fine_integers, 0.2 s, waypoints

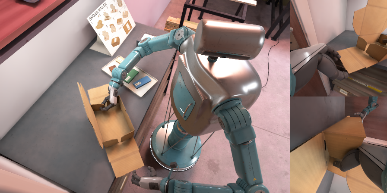R 555 -118 36, 81 15 -56, -15 99 4, 0, tips 15 37 123, 21 49 125, 8 48 124. L 420 279 55, 9 -66 -75, -100 -7 -5, 56, tips 15 -11 125, 21 -82 126, 4 -82 125. Base. Camera 499 443 957, -19 -52 -83, -96 26 5
55455,-11830,3571,-1387,21678,1355,0,1486,3681,12309,2113,4927,12464,770,4797,12390,41961,27909,5545,18708,-17704,7621,5602,1514,-1126,12456,2131,-8222,12558,397,-8233,12542,0,0,0

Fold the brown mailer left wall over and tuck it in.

55663,-12421,2619,-693,21444,2662,0,1934,6625,10949,1851,2979,11415,522,3877,11955,41372,27609,5346,18770,-17728,7440,5648,1528,-1091,12457,2134,-8319,12550,395,-8242,12539,-9,-16,0
